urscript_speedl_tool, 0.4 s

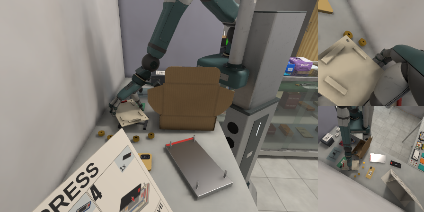R -138 405 674, -5 100 3, -89 -3 -45, 96, tips 13 -20 119, 22 108 121, 3 109 121. Base. Camera 452, 0 49 87, 100 -1 0

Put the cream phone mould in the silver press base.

speedl(in_tool([-0.056, -0.030, -0.097, 0.00, 0.00, 0.10]), a=5)
rq_move(0)
set_thumb([0.000, 0.000, 0.000])
set_index([0.000, 0.000, 0.000])
set_middle([0.000, 0.000, 0.000])
set_base([0.000, 0.000, 0.000])
